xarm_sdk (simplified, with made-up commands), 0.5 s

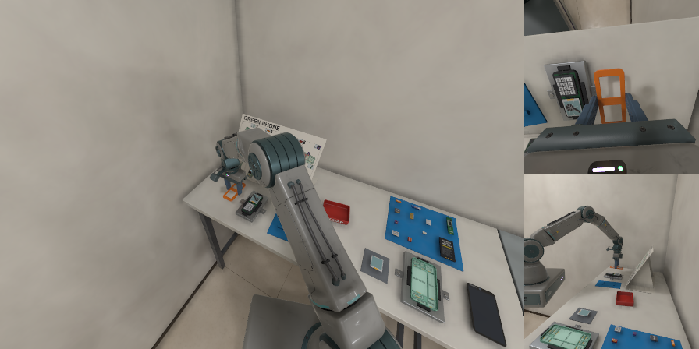R 560 386 66, 1 -1 -100, 35 94 0, 49. Base. Camera 5 165 718, 71 12 -69, 17 -99 0
arm.set_servo_cartesian([559.5, 386.0, 66.4, -179.8, 0.4, 159.5])
arm.set_gripper_position(379)
base.move(0.0, 0.0, 0.0)

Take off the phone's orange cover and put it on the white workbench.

arm.set_servo_cartesian([569.8, 410.7, 17.6, -180.2, 0.5, 159.5])
arm.set_gripper_position(334)
